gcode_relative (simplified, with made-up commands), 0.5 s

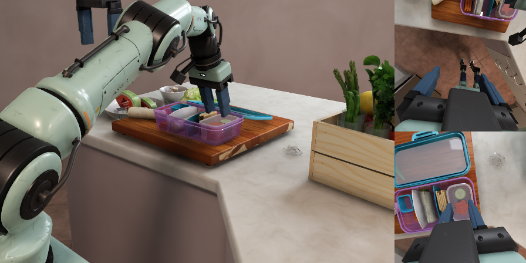R 605 50 117, 32 2 -95, 4 -100 0, 37. L 382 196 290, 0 0 -100, 0 -100 0, 94. Camera -221 -660 443, 69 65 -33, 69 -73 0

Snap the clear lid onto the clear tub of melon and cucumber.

T1 G91 G1 X13.3 Y1.2 Z-10.5 A0.3 B-2.1 C0.0 S0.3
